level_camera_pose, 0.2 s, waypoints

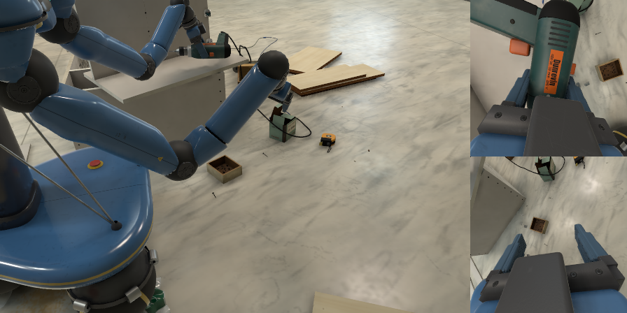R 88 473 1008, 4 72 70, 88 31 -36, 90. L -151 494 1559, 33 92 19, 10 16 -98, 60. Camera 921, -2 56 83, 100 4 0
R522618502504572570588531464090 L462624640533592519510516402060

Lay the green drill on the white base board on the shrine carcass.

L455626644532594515516511402050
